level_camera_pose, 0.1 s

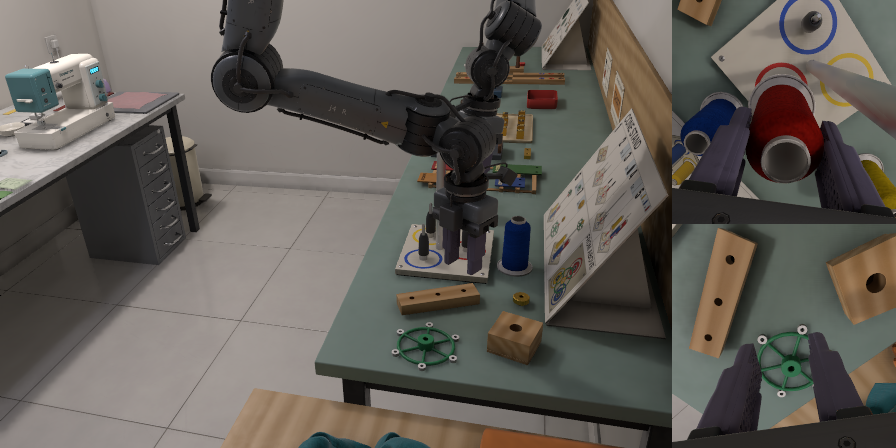R 178 551 885, 0 100 0, 66 0 -75, 38. L 232 498 1120, -13 99 -7, -43 1 90, 49. Base. Camera 688, -3 47 88, 100 7 0
R544638471500600500566500425038 L558624530487599493457501590049 B500500500

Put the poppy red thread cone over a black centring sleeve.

L558627530487599493457501590043
